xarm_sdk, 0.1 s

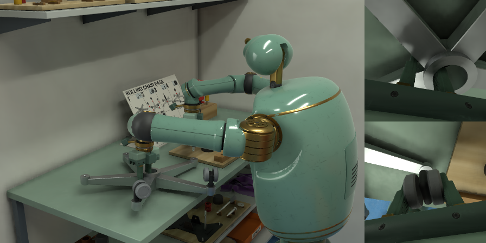R 520 -166 116, -1 8 -100, 25 -97 -8, 47. L 579 103 40, 2 7 -100, -26 -96 -7, 25. Base. Camera -261 1361 750, 45 -84 -31, -88 -47 -2
right.set_servo_cartesian([519.6, -166.3, 115.9, -175.4, -0.7, 14.4])
right.set_gripper_position(367)
left.set_servo_cartesian([579.3, 102.6, 40.3, -176.1, 0.1, -15.3])
left.set_gripper_position(195)
base.move(0.0, 0.0, 0.0)

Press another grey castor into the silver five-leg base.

right.set_servo_cartesian([517.5, -165.3, 94.2, -175.3, -0.8, 14.4])
right.set_gripper_position(289)
left.set_servo_cartesian([578.1, 102.0, 46.0, -176.8, 0.5, -15.3])
left.set_gripper_position(0)
